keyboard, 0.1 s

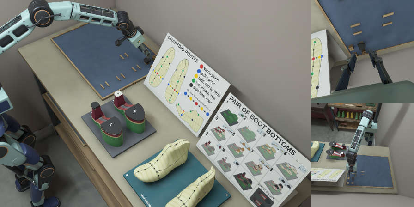R -46 1217 1352, 34 90 27, -60 -2 80, 47. Base. Camera 1323, 1 77 64, 100 -1 0

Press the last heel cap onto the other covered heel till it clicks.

> d2 f6 w4
